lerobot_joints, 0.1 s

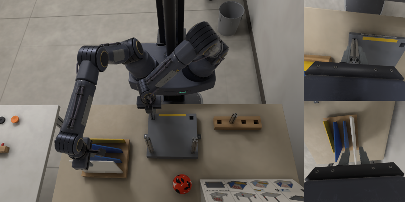R joints -5 42 -18 53 -8 84 82, 594 -317 1108, 0 0 -100, 100 0 0, 27. L joints -45 47 8 106 -25 47 71, 311 -98 963, 0 0 -100, -1 100 0, 20. Torso joints 573. Base. Camera 821 32 2072, -45 -10 -89, -4 99 -9
{"right_j1.pos": -4.6, "right_j2.pos": 41.7, "right_j3.pos": -18.0, "right_j4.pos": 53.0, "right_j5.pos": -8.2, "right_j6.pos": 83.5, "right_j7.pos": 81.9, "right_grip.pos": 24, "left_j1.pos": -44.8, "left_j2.pos": 46.8, "left_j3.pos": 7.5, "left_j4.pos": 105.6, "left_j5.pos": -25.2, "left_j6.pos": 46.6, "left_j7.pos": 71.5, "left_grip.pos": 18, "t1.pos": 573.2, "forward.pos": 0.0, "left.pos": 0.0, "turn_left.pos": 0.0}

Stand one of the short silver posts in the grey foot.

{"right_j1.pos": -4.6, "right_j2.pos": 41.7, "right_j3.pos": -18.0, "right_j4.pos": 53.0, "right_j5.pos": -8.2, "right_j6.pos": 83.5, "right_j7.pos": 81.9, "right_grip.pos": 24, "left_j1.pos": -44.8, "left_j2.pos": 48.0, "left_j3.pos": 6.9, "left_j4.pos": 106.2, "left_j5.pos": -25.8, "left_j6.pos": 44.8, "left_j7.pos": 71.9, "left_grip.pos": 8, "t1.pos": 573.2, "forward.pos": -0.1, "left.pos": -0.1, "turn_left.pos": 0.0}
